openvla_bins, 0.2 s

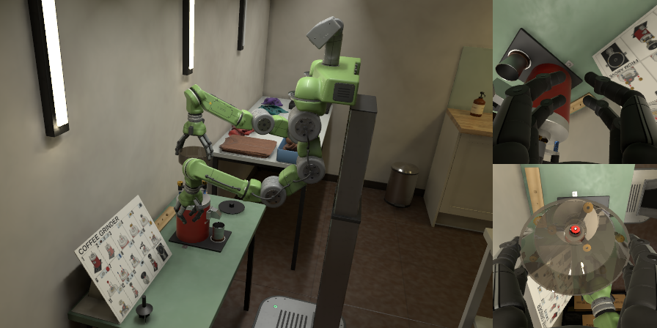R -222 -45 1773, -6 91 40, 96 16 -21, 126, tips 19 -72 147, 18 72 147, -18 71 147, -18 -71 146. L -239 218 1697, -19 79 58, -86 15 -48, 23, tips 18 20 146, 18 -20 146, -18 -20 147, -18 20 146. Base. Camera 1811, 7 -92 -40

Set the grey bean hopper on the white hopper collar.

128 132 124 129 128 128 228 128 128 128 128 128 128 128 128 128 128 128 128 128 128 128 128 128 128 48 128 128 128 128 128 128 128 128 128 128 128 128 128 128 128
